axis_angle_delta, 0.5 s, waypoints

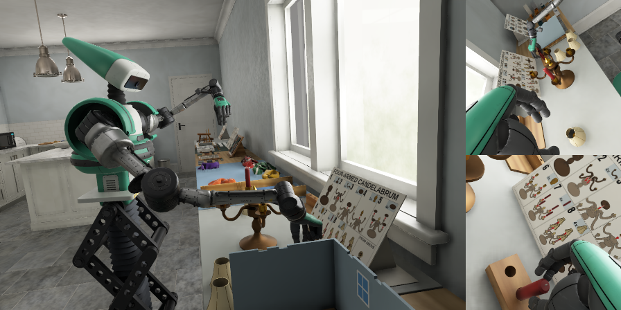R 606 -277 97, 0 0 -100, 71 70 -1, 29, tips 15 25 125, 24 69 126, 6 69 125, -10 40 66, -21 39 60. L 381 421 465, 0 0 -100, -28 96 0, 41, tips 15 -19 124, 24 -75 126, 6 -75 125, -10 -40 66, -21 -39 60. Base. Camera 396 -1133 538, 2 99 -16, 100 -3 -8

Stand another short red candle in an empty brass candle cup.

right position: 0.0 0.0 0.0; gripper: 1.3; thumb: 0.0 0.9 -0.1; index: 0.0 -0.9 0.0; middle: 0.0 -0.7 0.0; ring: -0.1 0.0 0.0; little: 0.0 -0.1 0.0
left gripper: 4.2; thumb: 0.0 0.0 0.0; index: 0.0 0.0 0.0; middle: 0.0 0.0 0.0; ring: 0.0 0.0 -0.1; little: 0.0 0.0 0.0
base: 0.0 0.0 0.0
